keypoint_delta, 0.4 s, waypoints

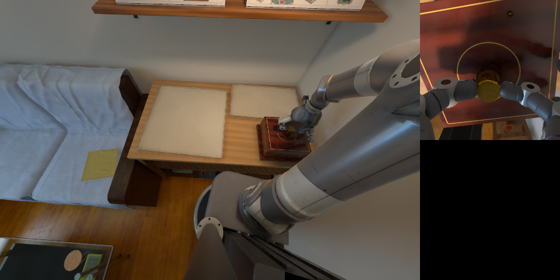R 419 626 375, 0 100 1, 96 0 -26, 24, tips 0 -26 158, 30 94 176, 0 21 160, -30 102 174. Base. Camera 788, 0 89 45, 100 0 0

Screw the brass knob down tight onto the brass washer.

R500500500495500502504500499t500498500i500500500m500501501r500500500 B500500500
